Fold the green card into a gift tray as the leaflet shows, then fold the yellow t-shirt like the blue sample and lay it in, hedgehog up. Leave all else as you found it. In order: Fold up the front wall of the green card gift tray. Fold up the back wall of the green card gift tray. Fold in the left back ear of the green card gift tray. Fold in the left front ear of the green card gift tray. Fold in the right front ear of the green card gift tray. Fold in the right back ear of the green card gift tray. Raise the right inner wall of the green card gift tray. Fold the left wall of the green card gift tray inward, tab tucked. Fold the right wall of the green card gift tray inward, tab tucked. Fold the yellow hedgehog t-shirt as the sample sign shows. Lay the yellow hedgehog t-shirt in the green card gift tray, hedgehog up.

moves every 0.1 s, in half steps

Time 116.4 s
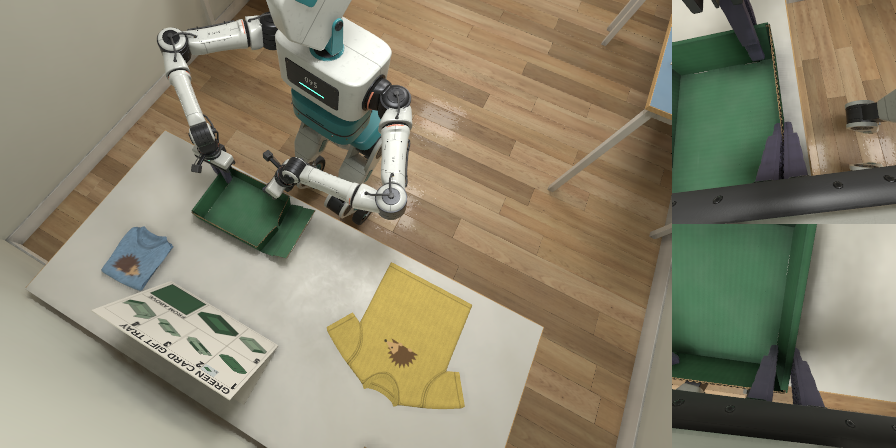C568 R407795408500600500411501546018e381711476 L446793397454587519546504589002e545725354

R491508505500500498500
R494506503497500494500
R496506501497500492500
hold
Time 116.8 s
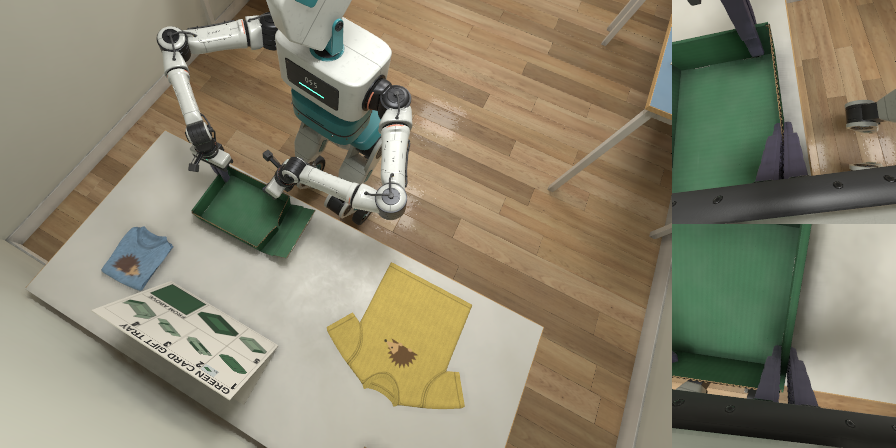C568 R406795408503600498411504546010e380712479 L446792397454587519546504589002e545725354

R496506501497502494500
hold
hold
R496506501497500494500
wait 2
R498506502500500498500
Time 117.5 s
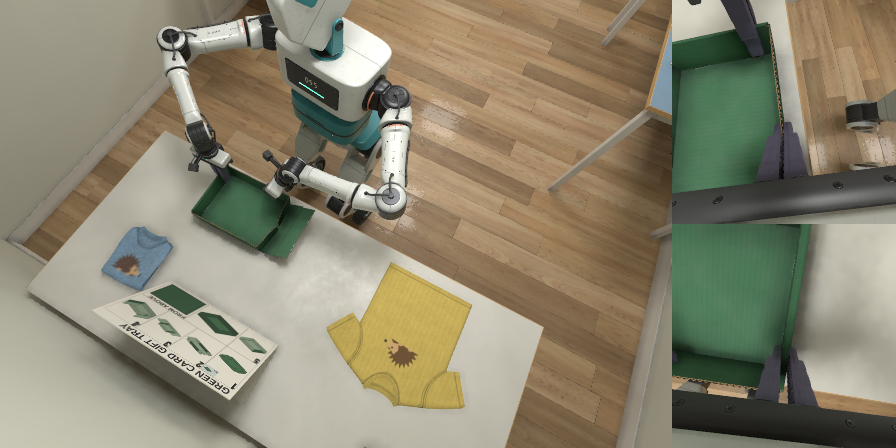C568 R406795408503600498411503546010e380712479 L446793397454587519546504589002e545725354

R498508502501500504500
R498508500503500506500
R500510500505500509500
R500512500
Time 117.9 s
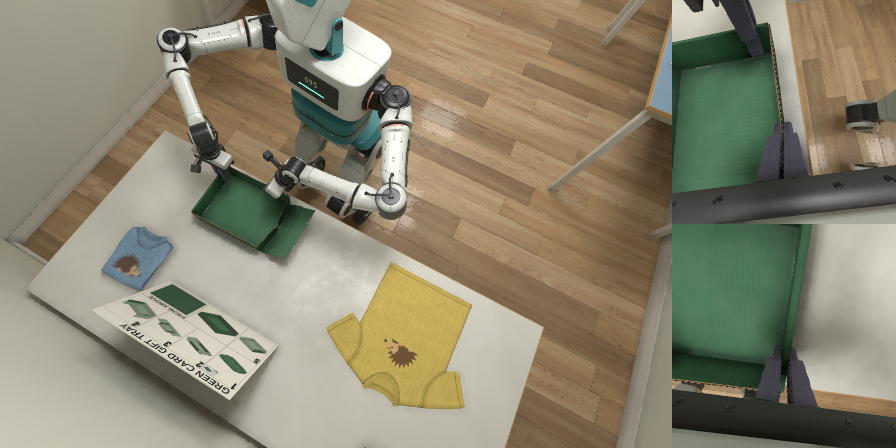C568 R406795408499600501411499546009e381711476 L446793397454587519546505589002e545725354

R500514500503500504500
hold
hold
hold
R500510500500500500505
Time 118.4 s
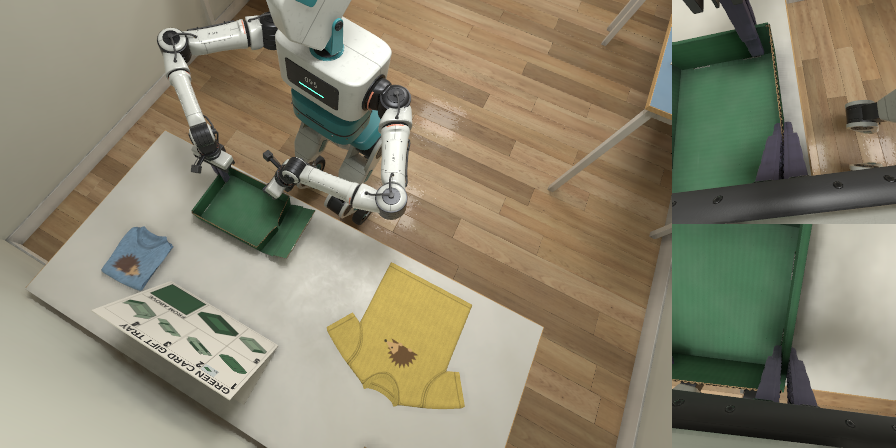C568 R406795408499600501411498546009e381711476 L446793397454587519546505589002e545725354

R500506500498500498500
R500504500
hold
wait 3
L502502500502500498523
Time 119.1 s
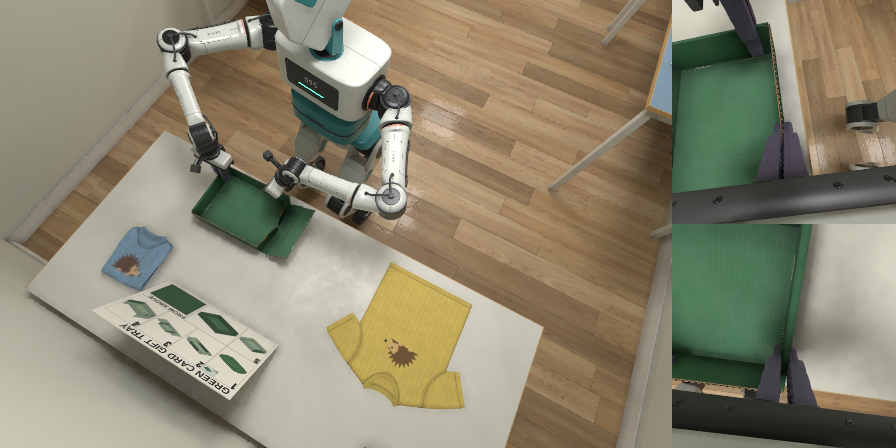C568 R406795408500600500411500546009e381711477 L446793397454587519546504589002e545725354

L502500500
hold
L504494500
L508464497
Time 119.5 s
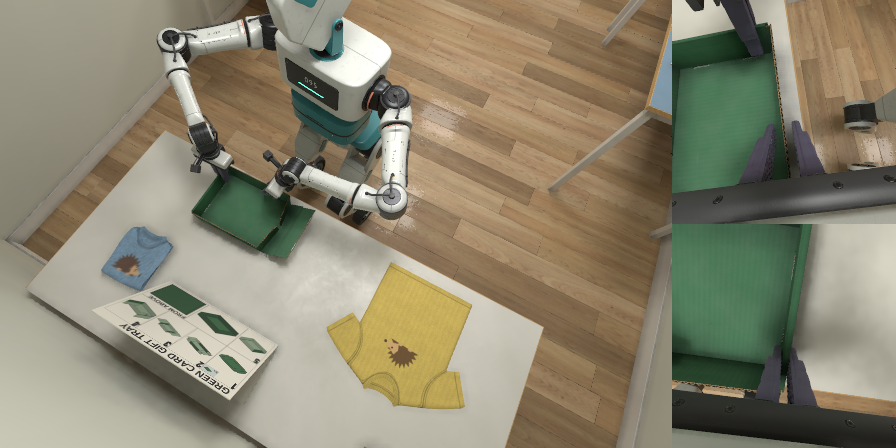C568 R406795408500600500411500546009e381711477 L446791397455587520546503589025e546725354

L513434494e519460496
L505428491
L487440490502500502491
L455462488505500507500
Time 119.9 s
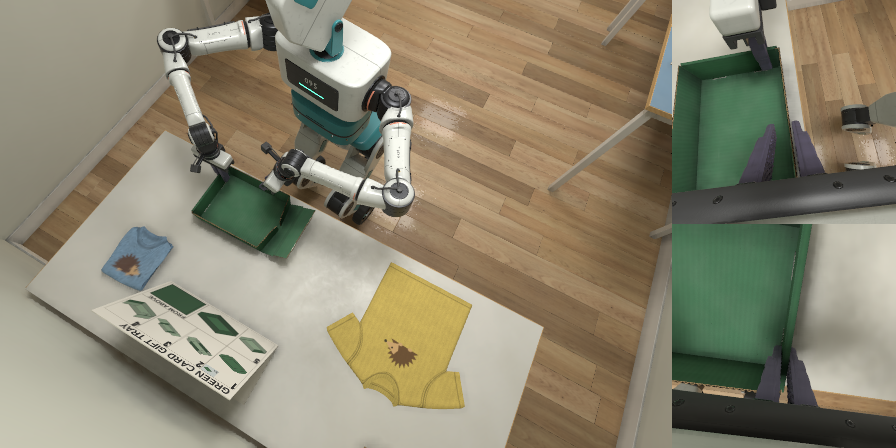C568 R406795408500600500411500546009e381712477 L445777395453586521546503589025e548717354

L427482487507500509484
L415492485509500509500
L413492485509500511491
L413492483509500511500
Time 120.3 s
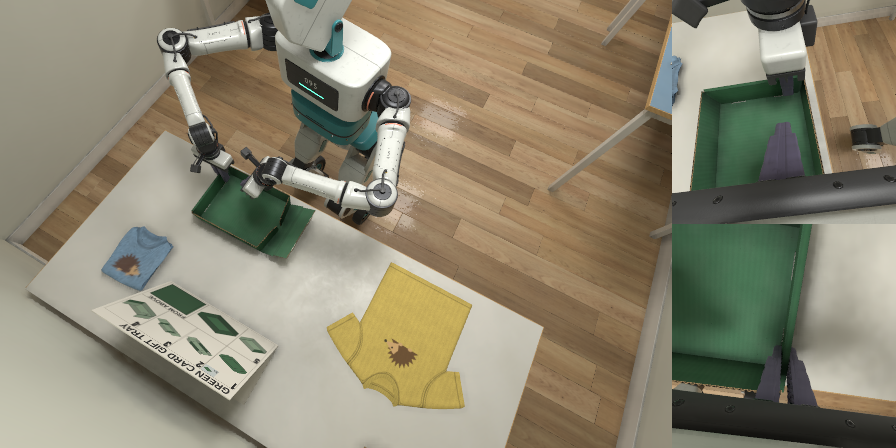C568 R406795408500600500411500546009e381712477 L427775391448581527546501589000e537720355

L413492483507500511500
L416496481505500509500
L418502480503500506500
L418508478
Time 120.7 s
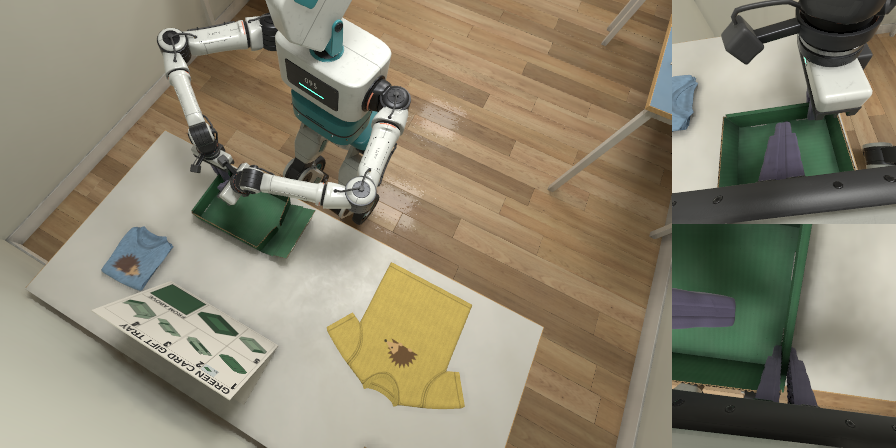C568 R406795408500600500411500546009e381712477 L409774387444577530547499588000e523724359

L418510476
L416512475
L424514478
L453514486
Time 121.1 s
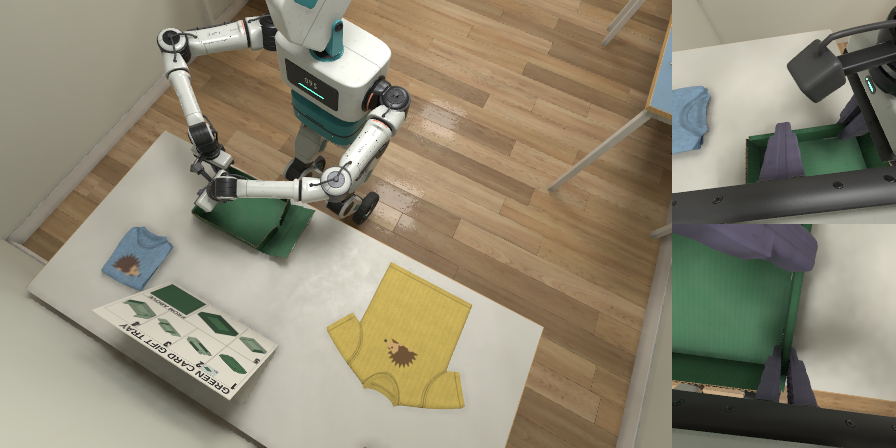C568 R406795408500600500411500546009e381712477 L392777383444577531547499588000e506726368

L483514494
L496514498
L498514500
L498514500
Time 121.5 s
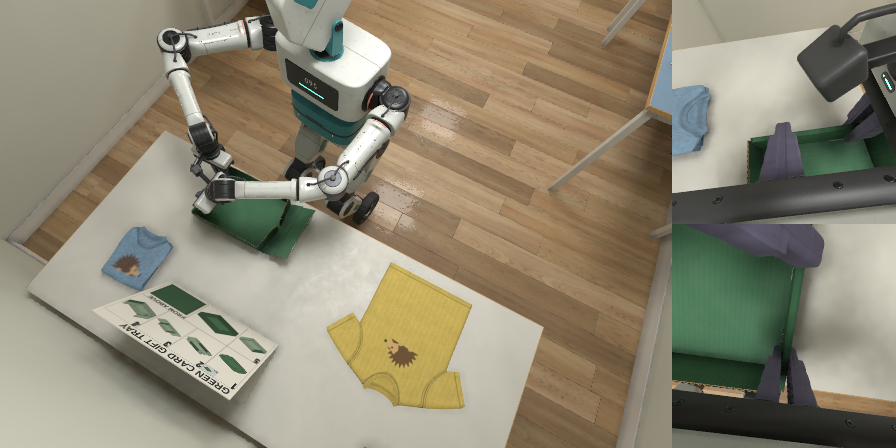C568 R406795408500600500411500546009e381712477 L391780383444577530546500589000e504728369

L498514500
L500514500
L500516500
hold
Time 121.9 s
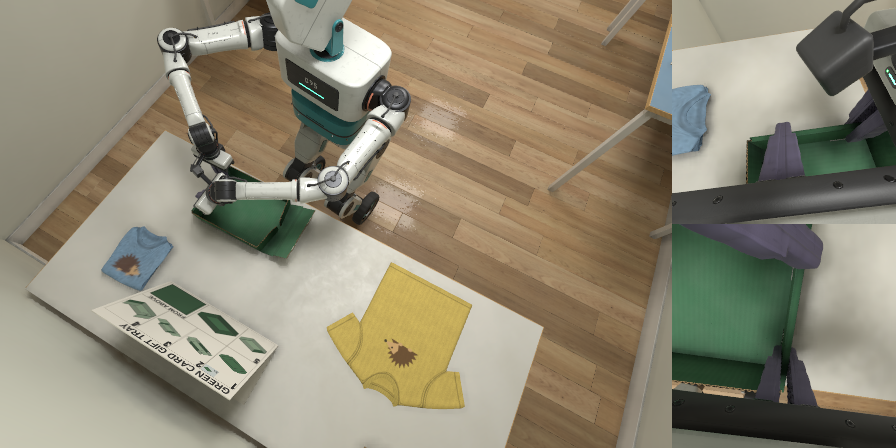C568 R406795408500600500411500546009e381712477 L391781383443576530546500589000e504729369

hold
R500504500500500500508
hold
hold
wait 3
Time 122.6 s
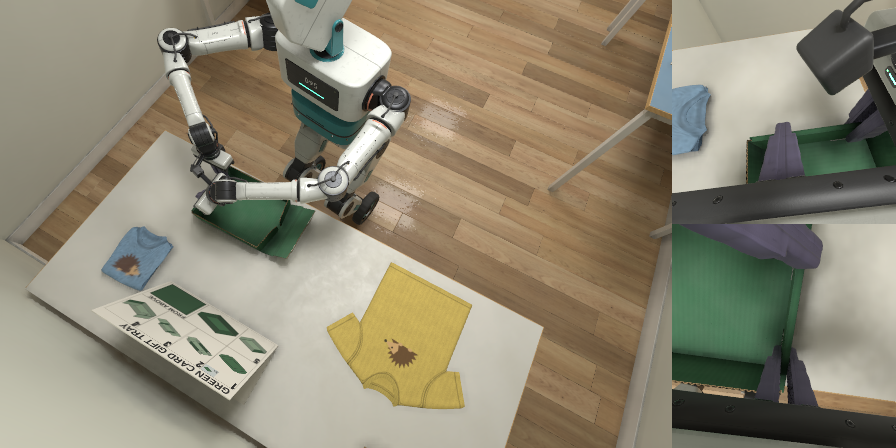C568 R406795408500600500411500546009e381712477 L391781383443576530546500589000e505729369

R500504500500500500508
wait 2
L500516500
L500518500
L500522500
L500524500
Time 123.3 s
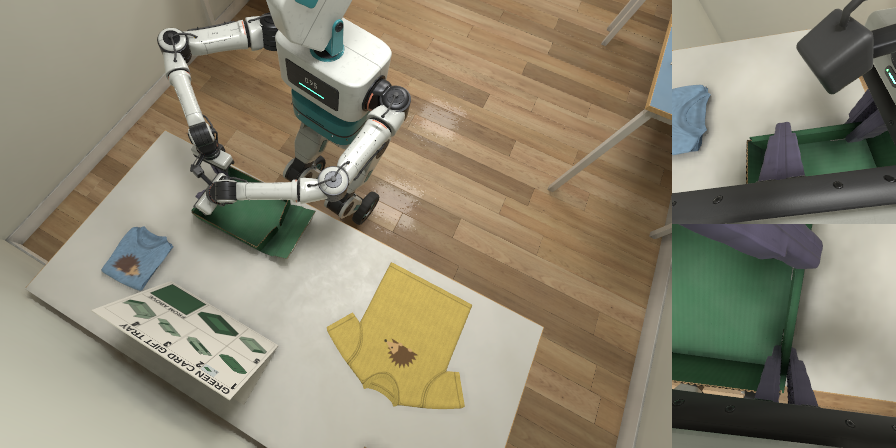C568 R406795408500600500411500546009e381712477 L391781383442576530546500589000e505729369

R500502500
hold
hold
R500502500500500500517
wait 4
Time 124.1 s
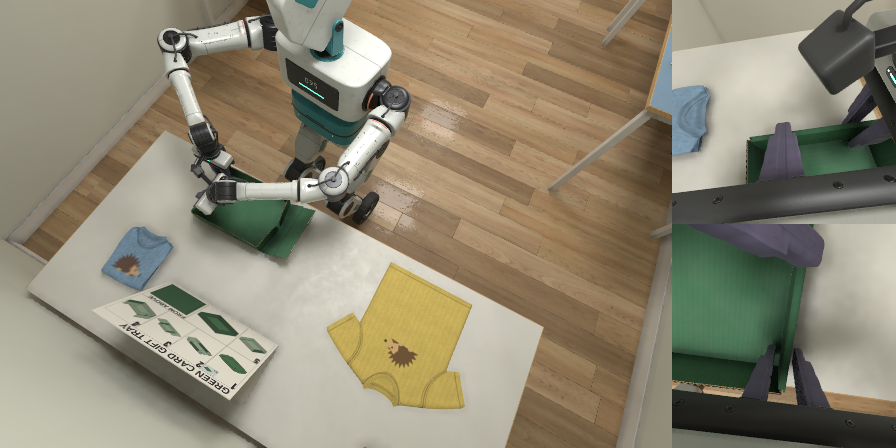C568 R406795408500600500411500546026e381712477 L391781383442576530546500589000e505729369

hold
hold
hold
hold
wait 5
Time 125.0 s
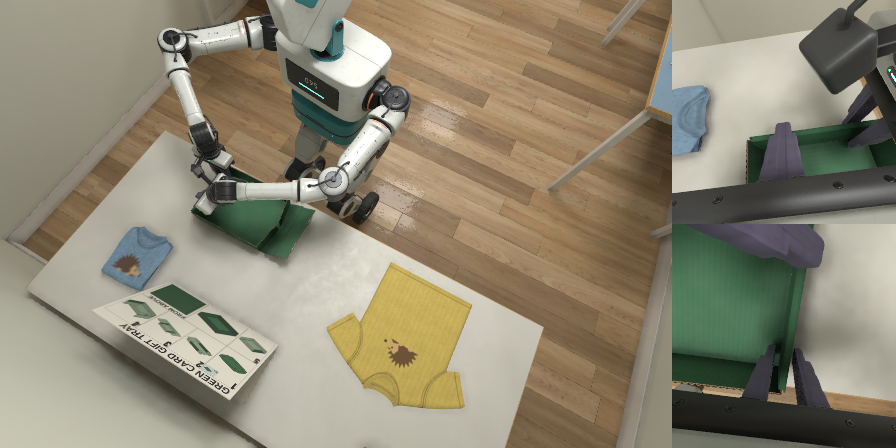C568 R406795408499600500411500546026e381712477 L391781383442576530546500589000e505729369

R496504498
hold
hold
hold
L502526498
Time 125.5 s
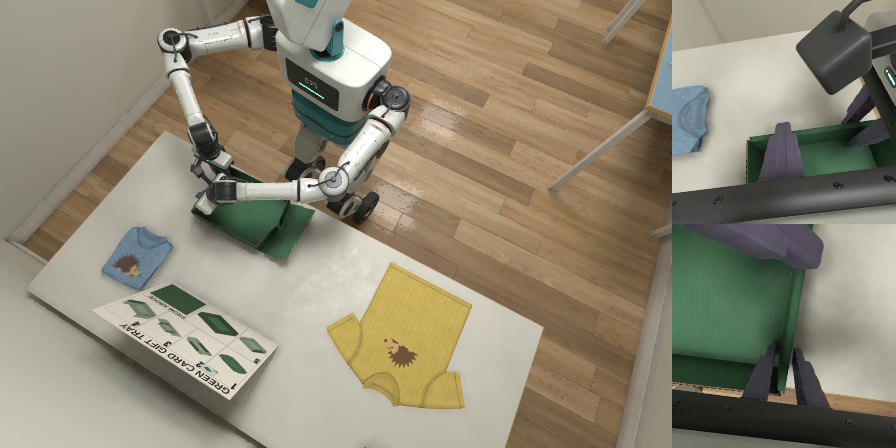C568 R406795408499600500411500546026e381712477 L391781383442576530546500589000e505729369

L502528498
hold
hold
hold
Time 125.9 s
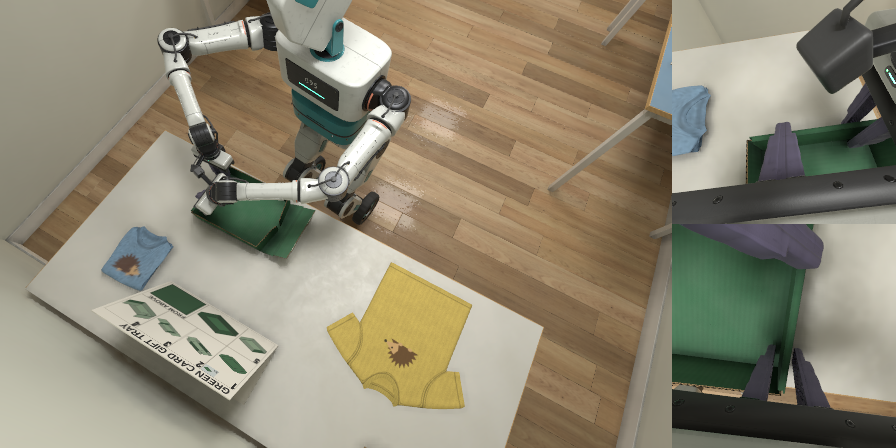C568 R406795408499600500411500546026e381712477 L391781383442576530546500589000e505729369

hold
L502516498
L502504498
L500490500
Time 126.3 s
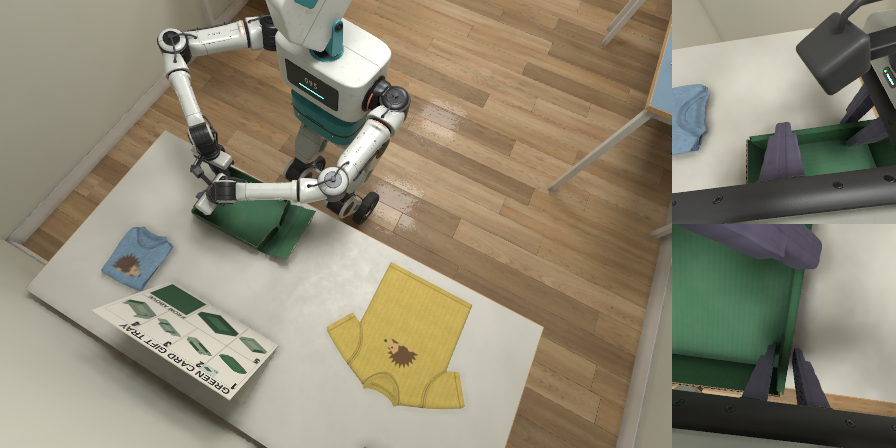C568 R406796408500600500411500546026e381712477 L391781383443577530546500589000e505729369

R500500500 L506478499498502500500
L535468494491510505500
L568468488485518508500
L582468486483524510500e580480454
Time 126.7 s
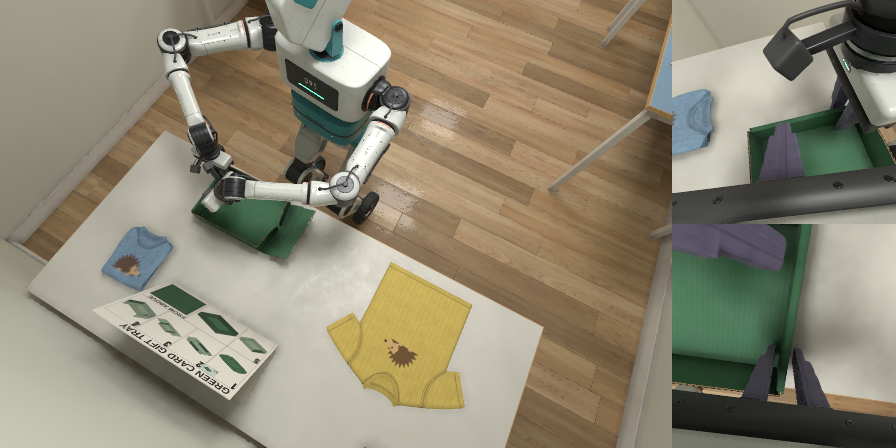C568 R406795408500600500411500546026e381712477 L401774381443577529554509584000e513726364

L578468488483524508500
L549482494489514505500
L518496498
hold
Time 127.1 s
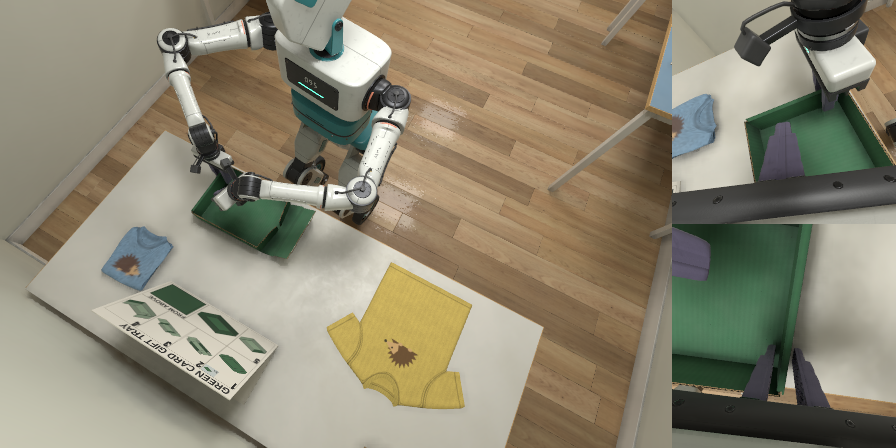C568 R406796408500600500411500546026e381712477 L410771380442577528560516578000e524723359

hold
L537486495494512503500
L572474487485524508500
L587478483480528512500
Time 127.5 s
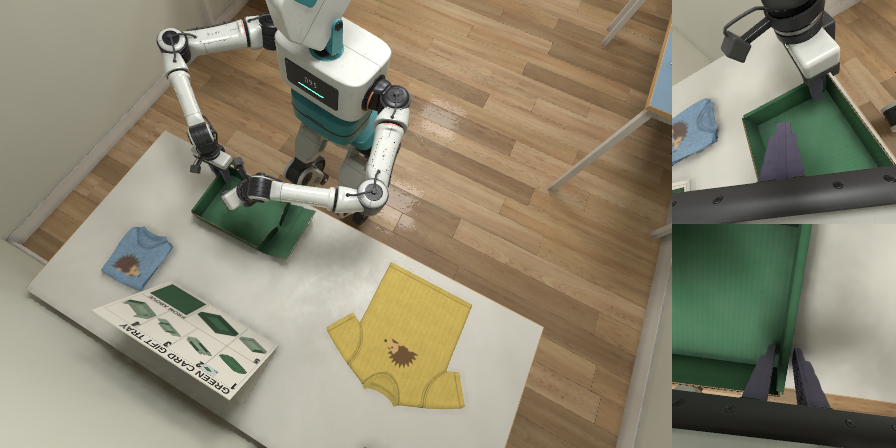C568 R406795408500600500411500546026e381712477 L420767378442576529568524570000e531723357

L585490482480528512500
L581498482481528510500
R500500500500500500474 L581502480481528510500
L583502480478530511500
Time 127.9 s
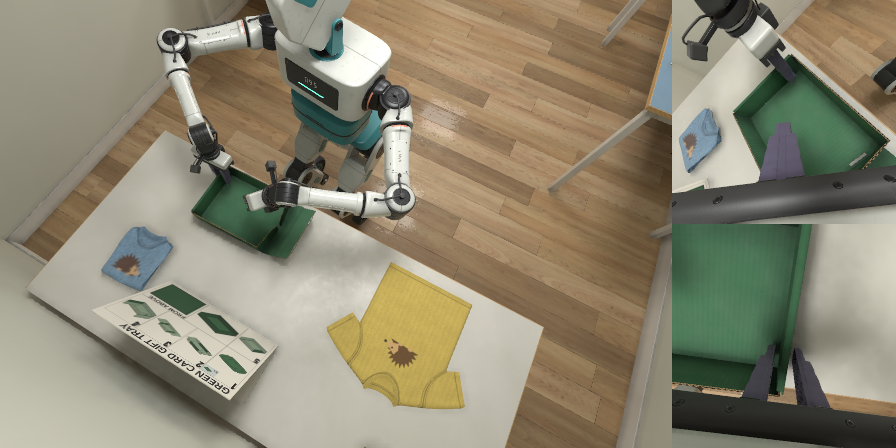C568 R406795408500600500411500546026e381712477 L437767374442576529577540549000e549724354

L583500482478530511500
L581500482481528510500
L581500480481528510500
L581502482481528510500
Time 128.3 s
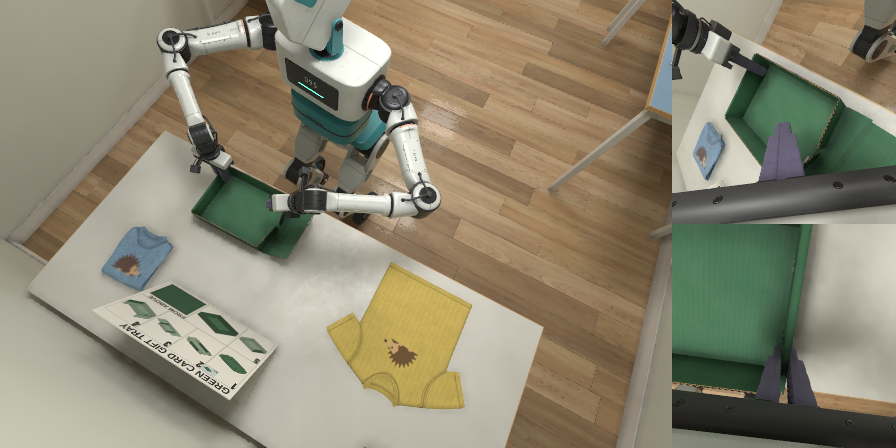C568 R406795408500600500411500546009e381712477 L456767369441575530581553525000e567726356

L581502482478528511500
L581502480478528511500
L581502480481528510500
L579502482481528510500
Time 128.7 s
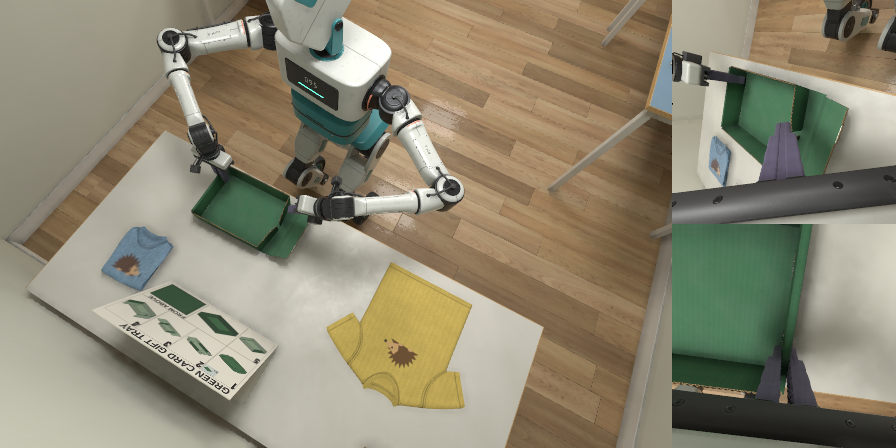C568 R406795408500600500411500546009e381712477 L473767365441575530578562499000e584726362

L579504480479528509500
L575522477481526510500
L570540473483524510500
R500502500502500502500 L568550470483524508500
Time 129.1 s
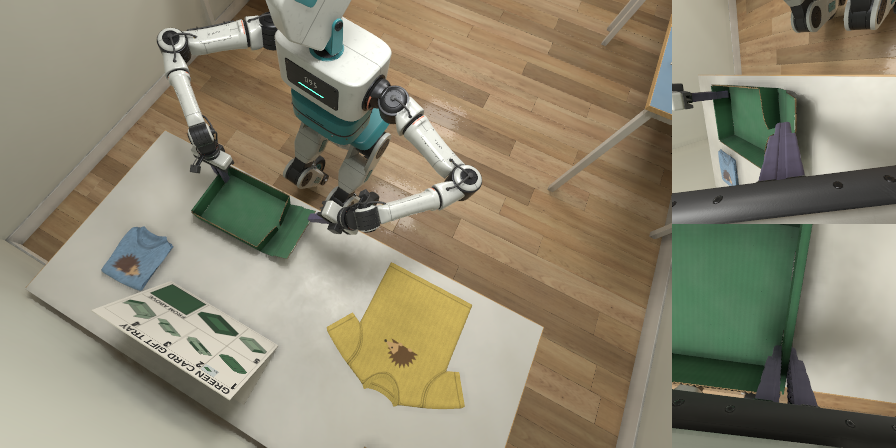C568 R406795408500600500411500546009e381712477 L490773360441575530571566475000e597724370

R500504500503500504500 L564554472483522508500
L538568483489514505500
L509578495
L480552512
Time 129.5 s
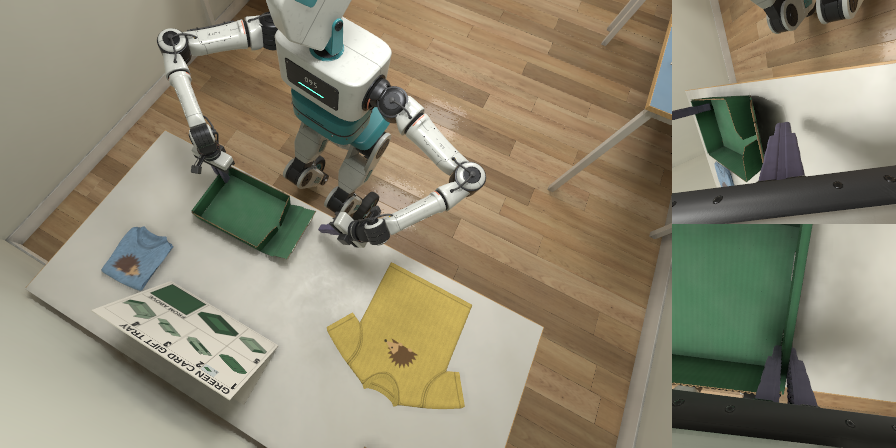C568 R406795408499600500411499546009e381712476 L496787357441575531566567465000e601725373

L461516519e480506483
L453500524
L455496523
L472498515
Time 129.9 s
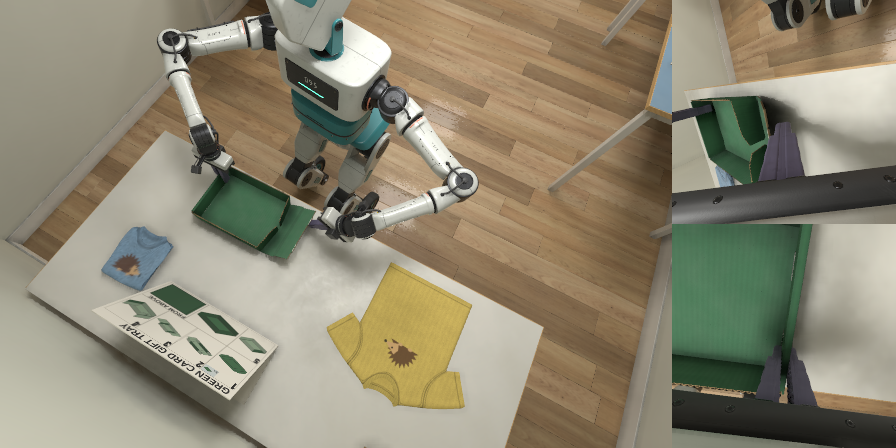C568 R406795408499600500411499546009e381712476 L486787362441575530566566465000e596727370

hold
hold
hold
hold
L494488503
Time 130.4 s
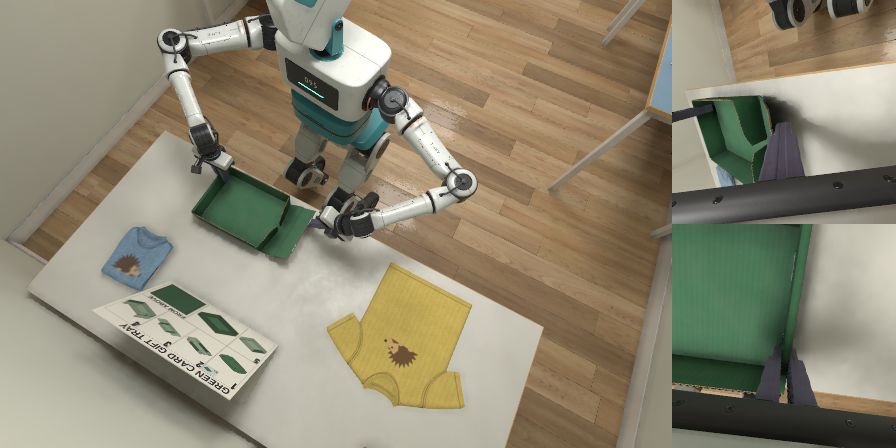C568 R406795408499600500411499546009e381712476 L486787362441575530566566465000e595727369

L485476508500500500514
L481470510500500500507
L483472508500500500520
L483476510
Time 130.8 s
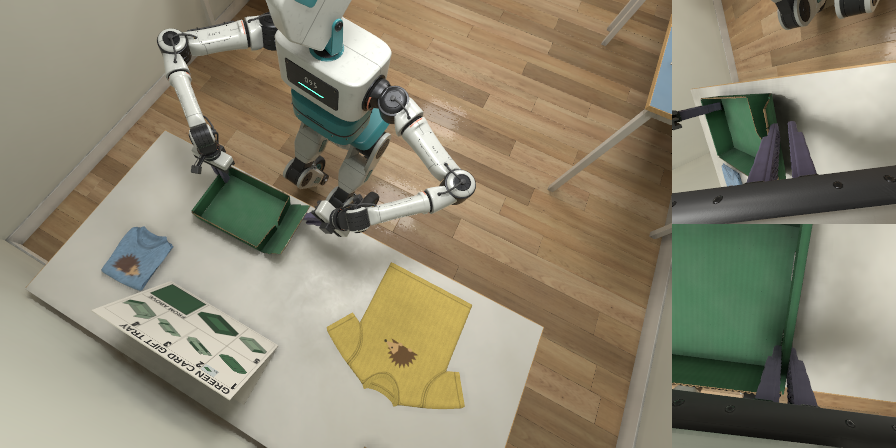C568 R406795408499600500411499546009e381712476 L482781364441575530566566465014e593727368

L481478510500500500521
L479482509
L476486511498500498540
L474488513499500496527
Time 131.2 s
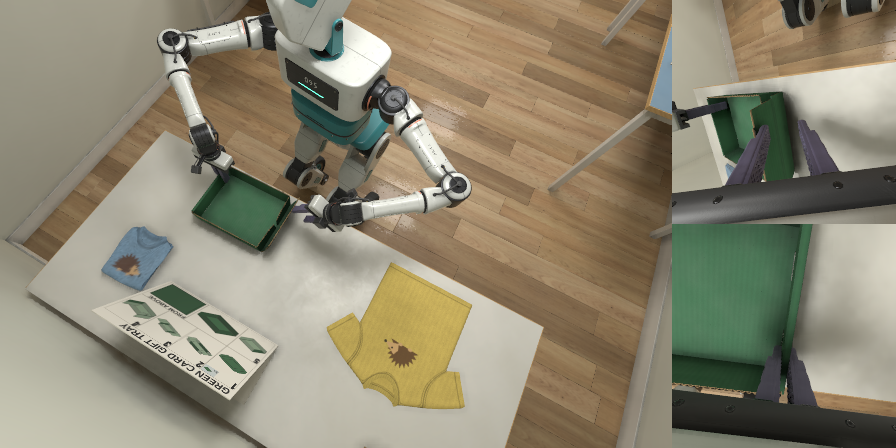C568 R406795408499600500411499546009e381712476 L477777367442576530567565465050e590727366

L474490513499500496522
L476496513499500496500
L476498513499500496500
L474500513499502496500
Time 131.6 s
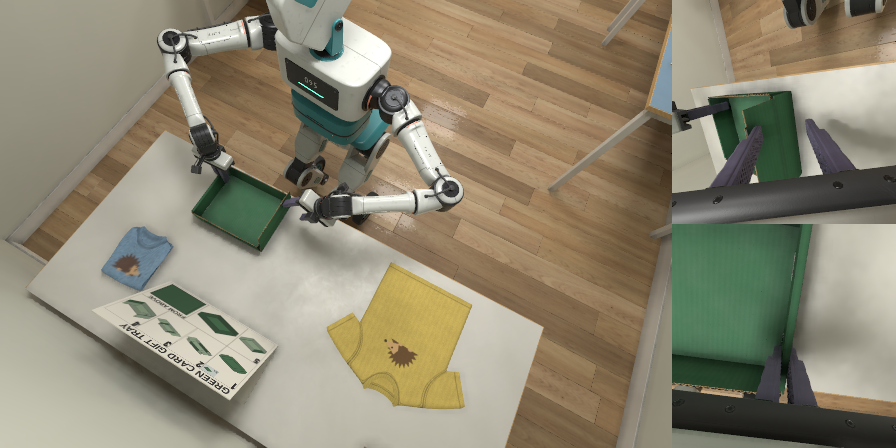C568 R406795408499600500411499546009e381712476 L472776370445578529570562464065e584727363

L472498515499502496500
L474498515496500498500
L476500513496500498500
L485500508
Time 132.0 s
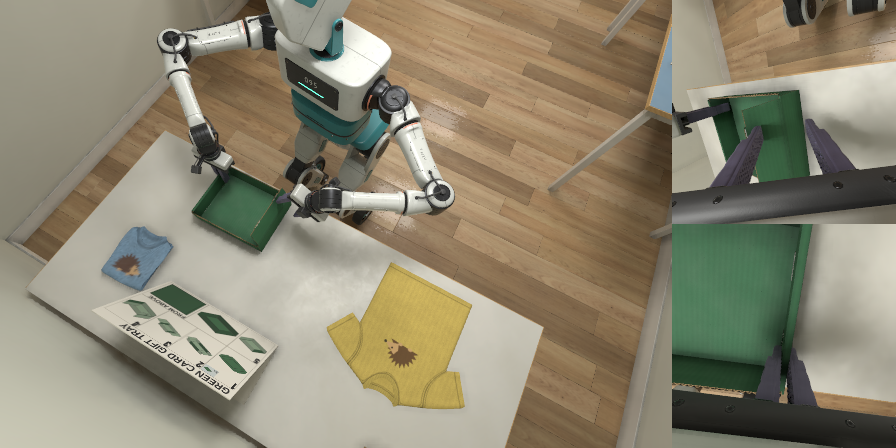C568 R406795408499600500411499546009e381712476 L467776372447580527571559462065e578728360

hold
hold
L494502501500500498500
L487506504499500496500e483492492
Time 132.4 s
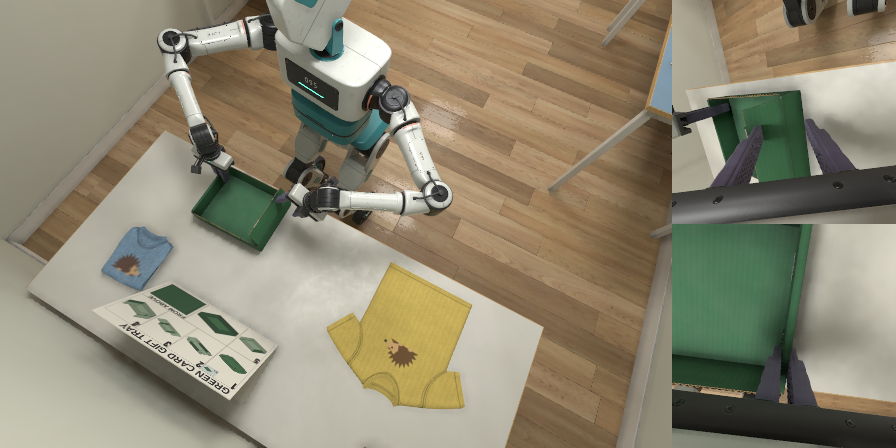C568 R406795408499600501411499546009e381712476 L466776373448581527572558462065e576728359

L481508508497500496500e475494491
L479510509497500494500
L478512511497500492500
L478514511495500491500
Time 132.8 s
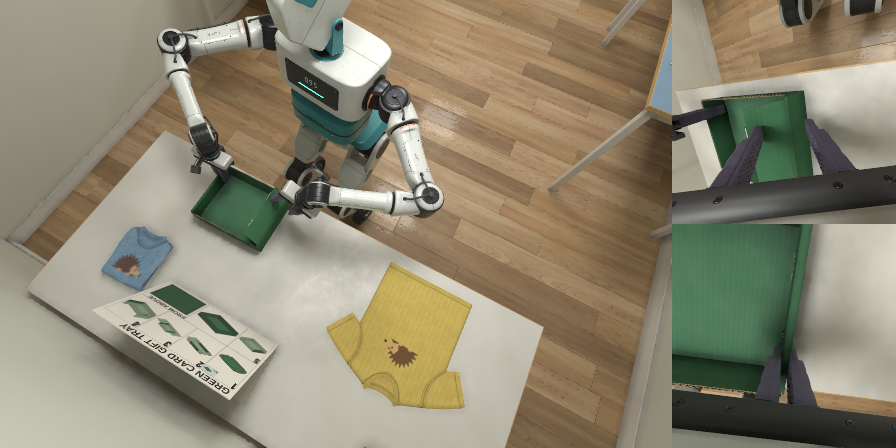C568 R406795408499600501411498546009e381712476 L462778375453585524575553461065e570727357

L479516509495500493500
L479516509497500494500
L481518510497500492500
L485520508497500492500
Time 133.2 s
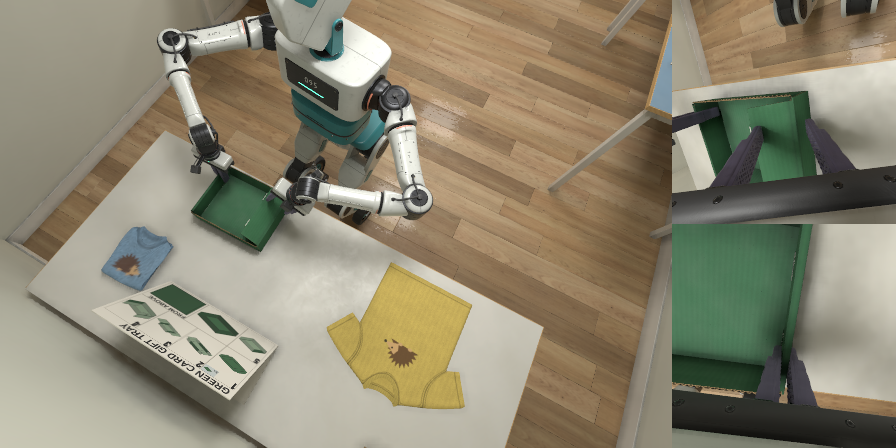C568 R406795408499600501411499546009e381712476 L458782377458588522578548459065e562727356

L489524507495500491500
L491524505495500491497
L496524503497500492500
L498524500497500492494
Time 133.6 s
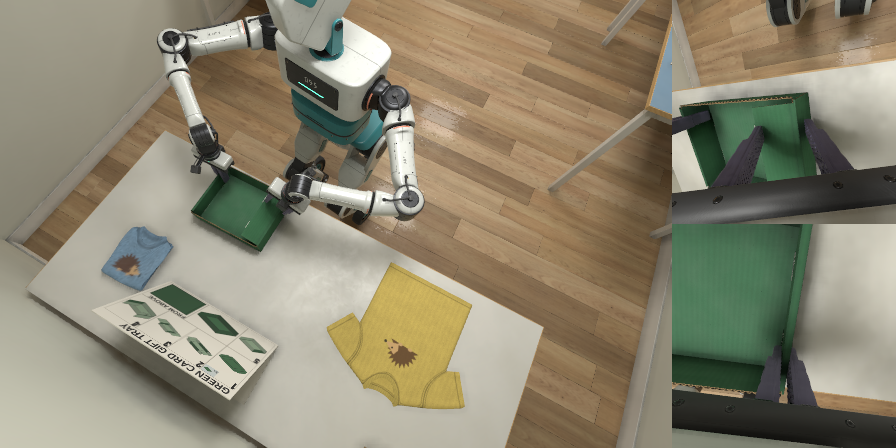C568 R406795408499600501411499546009e381712476 L457786377463591519580542458060e557728355

L500524498495500491500
L500526500495500491496
L502524498495500489500
L502522500493500489493
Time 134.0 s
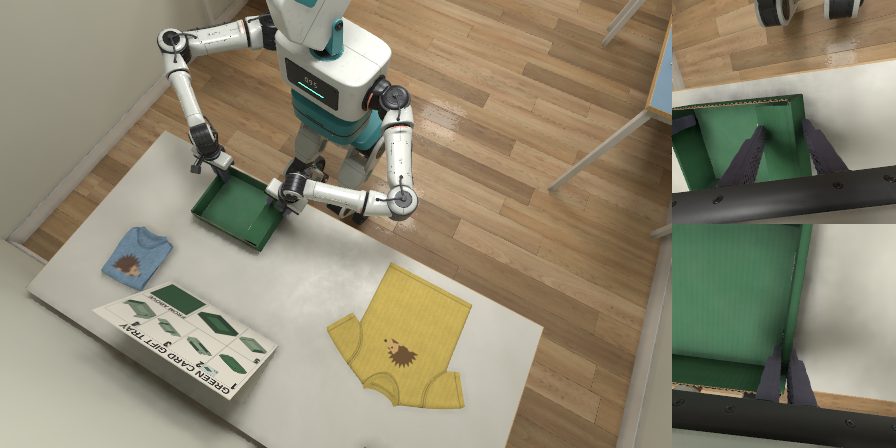C568 R406795408499600501411498546009e381712476 L457790377470594515583534456051e552728355

L504520499494500487500
L502520498494500487490
L504520497492500483500
L502516498490500481500
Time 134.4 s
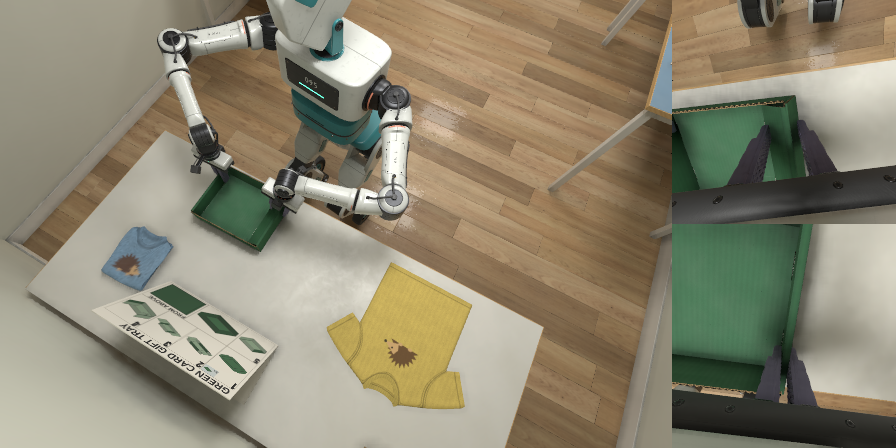C568 R405795408499600501411498546009e381712476 L458792376481598509586521454041e546726355

L502514498494500487500
hold
L502506500
hold
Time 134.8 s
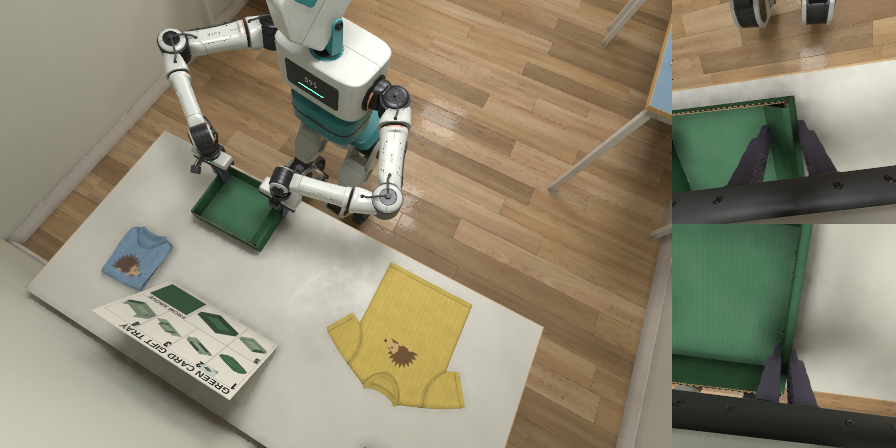C568 R406795408499600501411499546009e381712476 L458793376484598507587517454041e542726355

L502506500498500498492
L504508499495500489500
L506510497492500481490
L509508495491500479500
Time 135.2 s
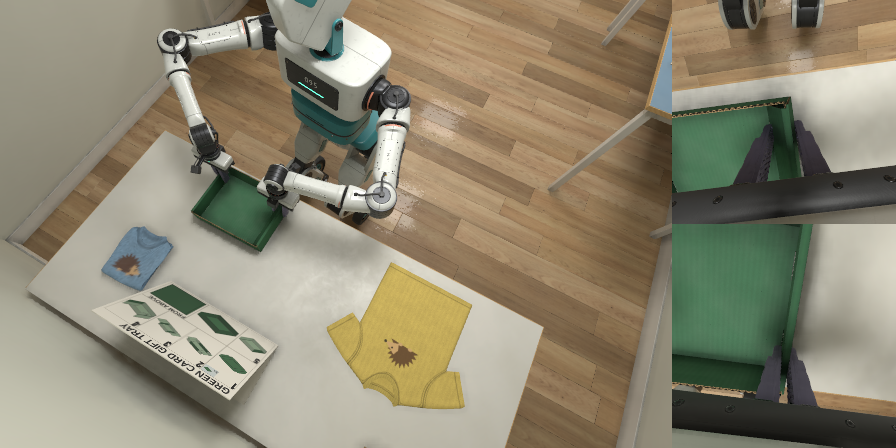C568 R406795408499600501411499546009e381712476 L459794376494600503588507454032e538725355

L502504498490500483490
L504502497495500491490
R500504500 L504500499500500500490
L504500497505500509490
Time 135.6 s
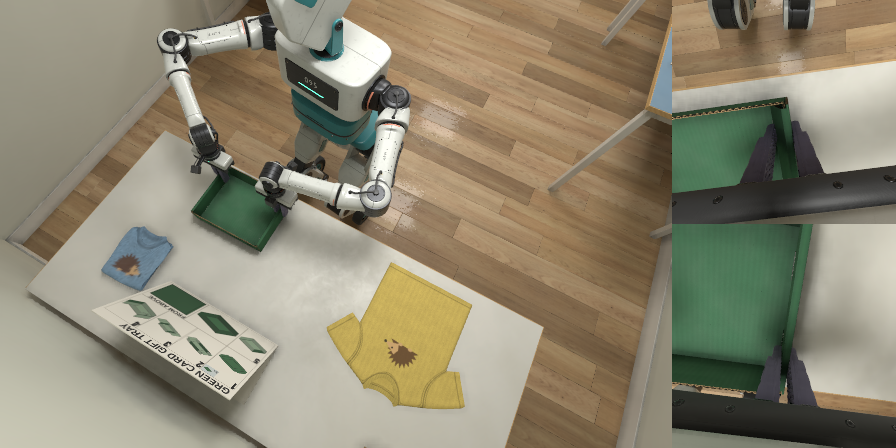C568 R406795408499600501411499546009e381712476 L460794376497600501589503454023e534724356

L504500497507500511490
L504500497507500511490
L504500497505500511490
L504500497501500504491
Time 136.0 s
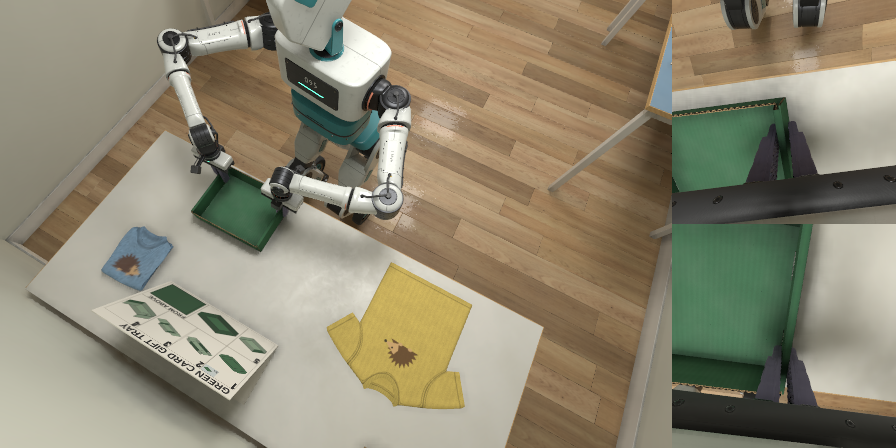C568 R406795408499600501411499546009e381712476 L461794375488599506588513454014e542725355

L504502499498500498492
L502502498497500492493
L504500499494500487493
L504502499492500487493
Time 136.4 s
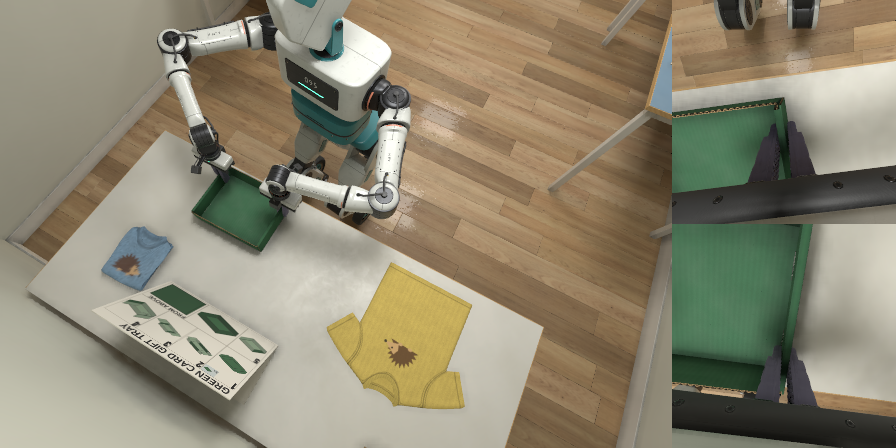C568 R406795408499600501411499546009e381712476 L462794375494600503588506454012e539724355

L502502498494500487494
L500502498497500492494
L500504498498500498495
L500502498498500500495
L500502498498500500495
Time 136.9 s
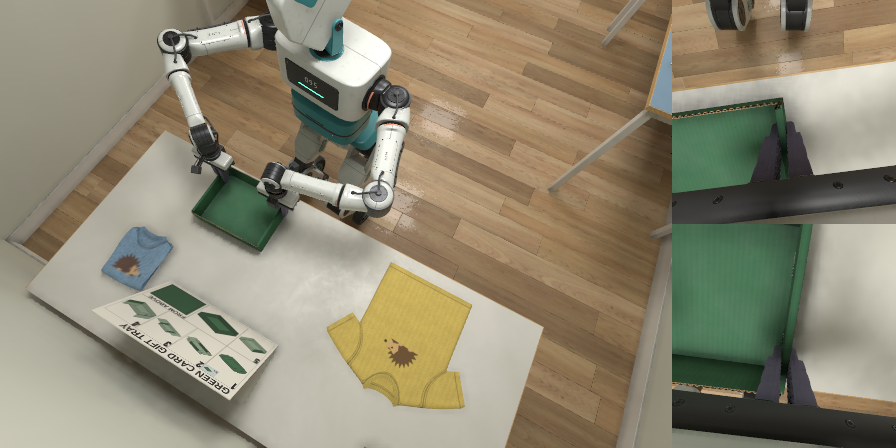C568 R406795408499600501411499546009e381712476 L462794375499600501589501454009e535723356

L498502500500500500495
hold
hold
L500502500498500500507
L500502500498500498500
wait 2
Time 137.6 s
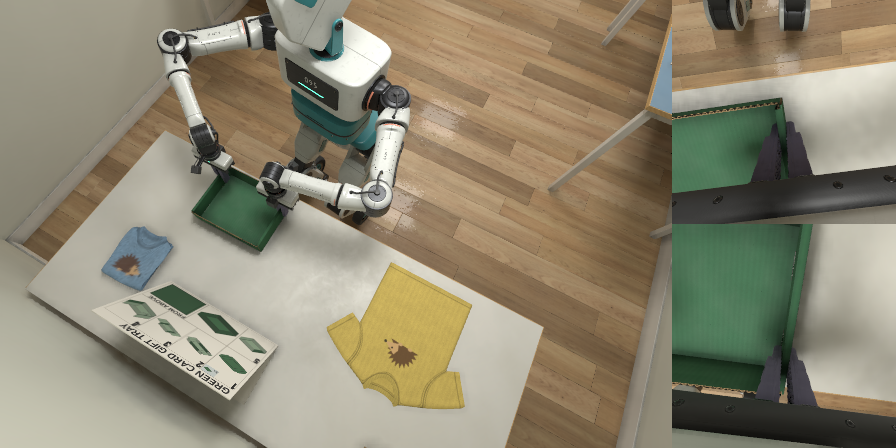C568 R406795408499600501411499546009e381712476 L462794375500600500589500454009e534723356

hold
hold
R498502502500500500517
R500500502498500498500
hold
